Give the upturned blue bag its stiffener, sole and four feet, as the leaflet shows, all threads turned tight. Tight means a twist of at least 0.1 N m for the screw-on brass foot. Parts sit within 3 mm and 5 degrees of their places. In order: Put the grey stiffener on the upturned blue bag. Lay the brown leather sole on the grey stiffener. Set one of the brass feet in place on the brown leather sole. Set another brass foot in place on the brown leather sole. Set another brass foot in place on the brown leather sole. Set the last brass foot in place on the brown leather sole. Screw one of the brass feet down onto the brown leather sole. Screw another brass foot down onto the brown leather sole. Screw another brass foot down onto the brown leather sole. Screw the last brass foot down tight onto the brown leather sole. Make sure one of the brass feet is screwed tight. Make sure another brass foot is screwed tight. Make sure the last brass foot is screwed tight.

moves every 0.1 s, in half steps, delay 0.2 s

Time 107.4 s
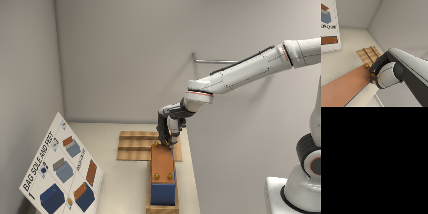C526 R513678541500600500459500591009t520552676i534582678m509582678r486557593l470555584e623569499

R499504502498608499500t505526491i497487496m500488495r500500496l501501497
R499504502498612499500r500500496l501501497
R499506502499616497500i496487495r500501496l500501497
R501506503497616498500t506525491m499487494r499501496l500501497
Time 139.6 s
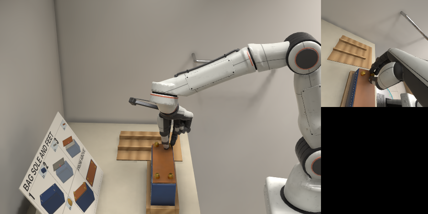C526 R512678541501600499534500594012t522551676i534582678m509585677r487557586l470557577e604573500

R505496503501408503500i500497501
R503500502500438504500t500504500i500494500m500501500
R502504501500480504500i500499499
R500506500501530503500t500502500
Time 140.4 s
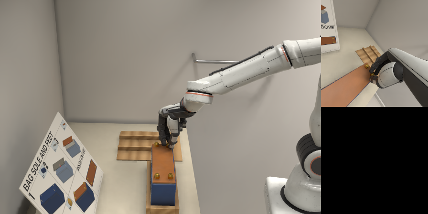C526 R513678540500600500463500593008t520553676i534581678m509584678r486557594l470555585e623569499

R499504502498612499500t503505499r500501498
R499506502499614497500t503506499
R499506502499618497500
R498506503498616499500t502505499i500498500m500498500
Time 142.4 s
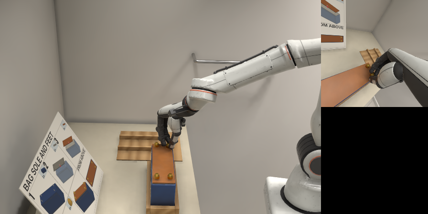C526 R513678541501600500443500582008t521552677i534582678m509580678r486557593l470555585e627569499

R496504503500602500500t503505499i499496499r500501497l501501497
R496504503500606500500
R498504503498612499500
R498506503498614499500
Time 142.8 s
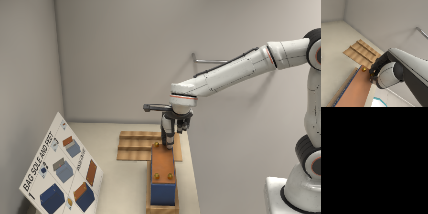C526 R512678541499600500504500600006t519552676i534579678m509581678r486558590l470556582e611571500

R498506503499618497500
R498506503499606497500
R499506502498562499500
R502506501498522499500t504506498r500500499
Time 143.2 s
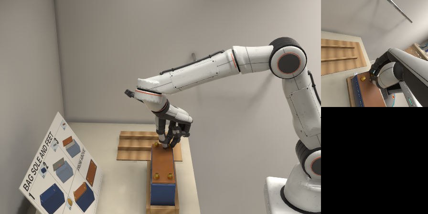C526 R512678541499600501577500564006t520552676i534579678m509581678r486558589l470556581e587580504

hold
hold
hold
hold
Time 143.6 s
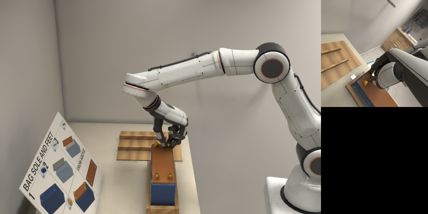C526 R512678541500600501591500541006t520552676i534578678m509580677r486558589l470556581e581584506

R502502501t503504499i499498499
R502500501500494500500t501501500i500499500m500499500
R502498501500452500500t500499500i500501500m500501500
R503496499500408500500t500499500i500501500m500502500
R504496497500392500500t500498500i500502500m500503500
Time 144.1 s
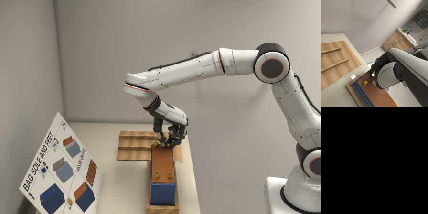C526 R512678541500600500590499543006t520552676i534579678m509580677r486558589l470556580e582584506

R503496499502388501500t499498500i500503500m500504500
R503496499502390501500t499497500i500503500
R503496499502396501500t501500500i499500499m500501500r500499504l500499503
R503496499501402503500t501505501i499494500m500496501r500499505l500499504
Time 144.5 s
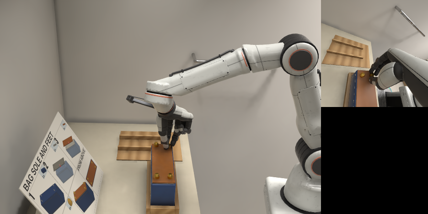C526 R512678541501600499536500593012t521549676i534581678m509583677r486558589l470556580e600574501

R504496500501404503500i500495500
R505498503501414503500t500505500i500501500m500495500
R503502502500454504500i499496499m500499499
R501504503500498504500t500507497i498493498m500498498r500500498l500500499
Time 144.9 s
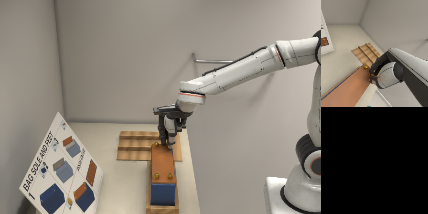C526 R513678541502600500460501591008t522551677i534581679m509582678r486557593l470555584e622570500

R499506502499546502500r500501497l500501497
R497506501499582502500r500501497
R497504501500600500500i499495498r499501497
R499504502500604500500
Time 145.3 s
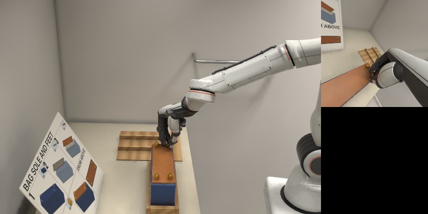C526 R513678540500600500453500588006t521553677i534580679m509581677r486557592l470556583e625569499

R498504503498604499500
R498504503499612497500
R498504503499616497500
R498506503498618499500
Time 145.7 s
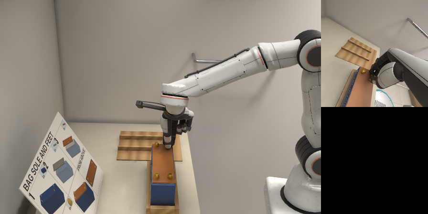C526 R512678541499600500526501597006t520552676i534578678m509581677r486558589l469556581e604573500

R501504503498602499500t502504499i500498499l500500499
R501502503498556499500t500501500i500499500m500499500l500500499
R502498501498500499500t500499500i500501500m500501500l500500501
R503496499498440499500t500498500i500502500m500502500l500500501
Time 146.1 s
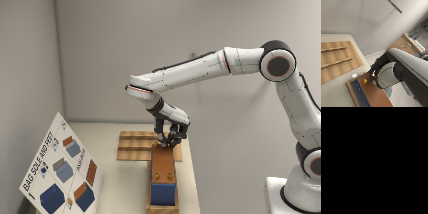C526 R512678541500600501588500547006t520552676i534578678m509581677r485558589l469556581e583583505

R503496499501400498500t501498500i500503500m500503500
R504496497503388499500t500497500i500503500m500503500
R501496498502386501500t500497500i500503500
R503496499502392501500t499497500
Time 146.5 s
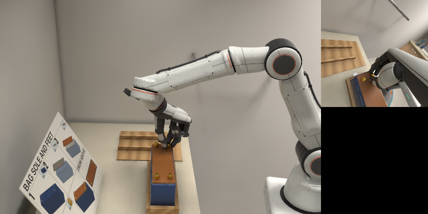C526 R512678541500600499575500567010t520550676i534580678m509583677r485558589l469556582e590579503

R504494500502398501500t501502500i500497500m500499500r500499505l501499503
R504496500501400503500t501505500i499495500m500496500
R504496500501404503500
R503498502501426503500t501504500i500499500m500496500
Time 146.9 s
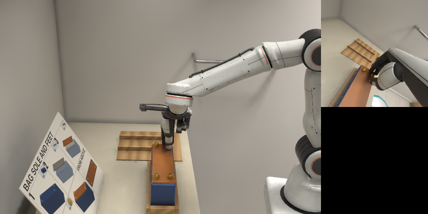C526 R512678541502600500490500599015t520548676i534583678m509585677r485558590l469556582e614571500

R503502502500464504500t500503499i499496499m500499500
R501504503500514504500t500505498i499495498m500499499r500500498l501500498
R499504502499560502500t500506498i499493498m500498499r500501496l501501497
R497504501500588500500i499494498
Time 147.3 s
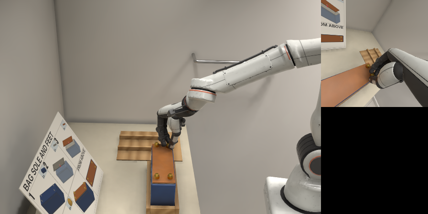C526 R513678541501600500441500581007t522552677i534581679m509581678r486557594l469555585e628569499

R497504501500600500500r500501497l500501498
R499504502500604500500
R498504503498608499500
R498504503498614499500
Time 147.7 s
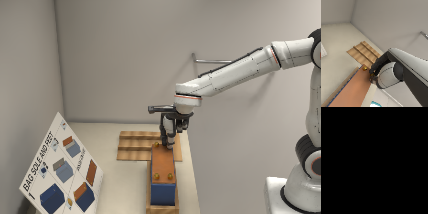C526 R512678540499600500493500600006t520553676i534578678m509582677r486558590l470557582e614571500

R498504503498616499500
R501504503498618499500t503506499i499498499r500500499l501500499
R501502503498588499500t502503500i500499500m500499500
R501500503497542498500t499500500i500501500m500501500r500500501l500500501
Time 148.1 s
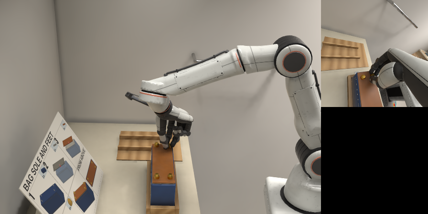C526 R512678541499600500560500580006t520553676i534578678m509581677r486558589l469557581e591579503

R502498501498480499500t500499500r500500501l500500501
R503496499501424498500t500498500i500502500m500502500
R504496497501394498500t500497500i500502500m500503500
R502496497500388500500t500497500i500503500m500504500
